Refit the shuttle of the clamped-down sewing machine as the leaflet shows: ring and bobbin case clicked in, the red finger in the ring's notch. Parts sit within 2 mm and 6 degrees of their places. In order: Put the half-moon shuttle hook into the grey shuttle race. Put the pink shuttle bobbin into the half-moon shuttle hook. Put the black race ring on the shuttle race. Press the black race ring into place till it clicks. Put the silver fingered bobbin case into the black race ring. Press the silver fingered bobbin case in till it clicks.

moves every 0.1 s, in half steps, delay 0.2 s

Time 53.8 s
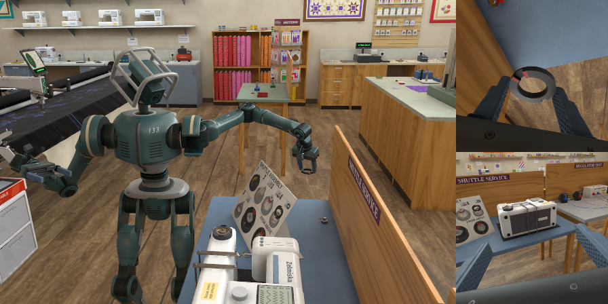C520 R343635569588507452454483413110e309682649 L590665658520594527419501558057e521606688

L443400469492490496500e493532513
L434426442486484495500e502526503
L428456417481480495500e509516495
L427488400475476494500e515518490
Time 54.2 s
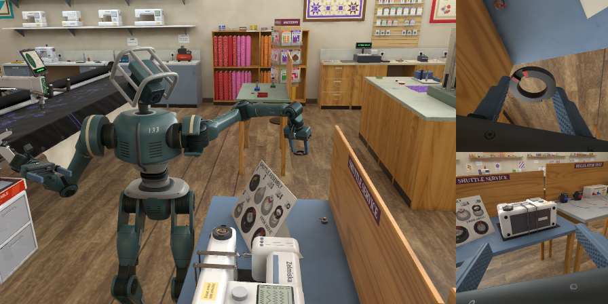C520 R343635569588507452454483413110e309682649 L580645655521595525417504556057e516605693

L429510390472474494500e522524486
L433520388472472497500e528522478
L431522386472472497500e535520467
L430522387474472500500
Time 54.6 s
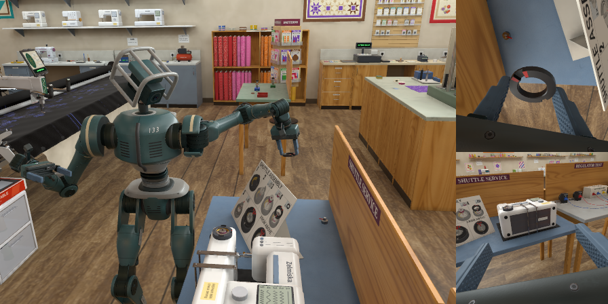C520 R343635569588507452454483413110e309682649 L564640632523597511409518538057e519609691

L431522389476474501500
L431522389480474503500e543478441
L431522392485472507500e547474427
L429522393487470510500
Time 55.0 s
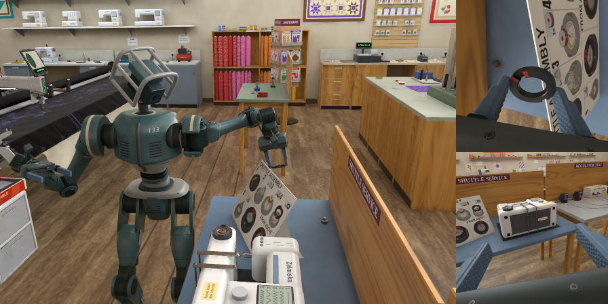C520 R343635569588507452454483413110e309682649 L550644609524597499404523515057e527611683

L429522393491470512500
L429522396497470512500
L429520396501470514500
L428520399505470516500
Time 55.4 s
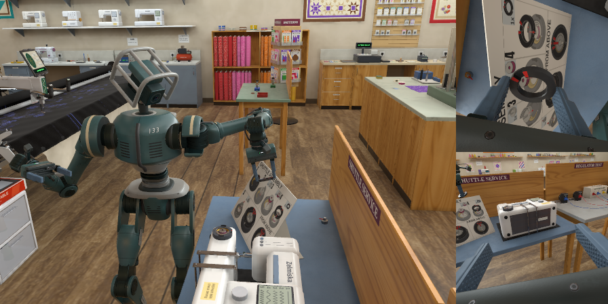C520 R343635569588507452454483413110e309682648 L537648589519598496402518496057e538608664

L428520399509470518500
L427520400514470517500
L427520400516468518500e483548351
L427520400519468518500e468538358
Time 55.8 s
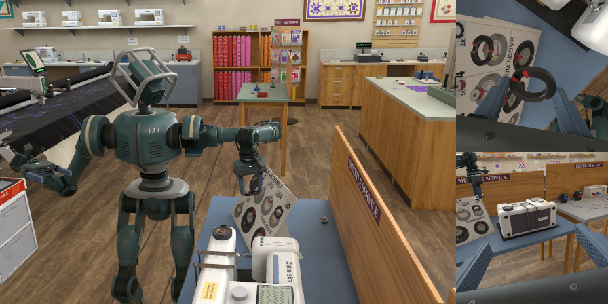C520 R343635569588507452454483413110e309682648 L520653565505600505404506472057e544614634

L427520400521470517500e454530366
L426524403522472516500e446516379
L432528413521474514500e446500402
L450532433515480509500e457494432
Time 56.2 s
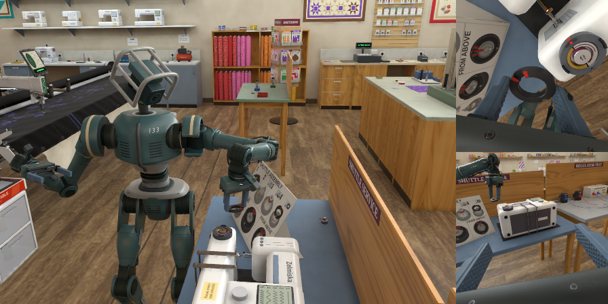C520 R343635569588507452454483413110e309682649 L504657544490598520412501452057e538623604

L470534458508488507500e472502461
L487524480502494503500e488504484
hold
hold
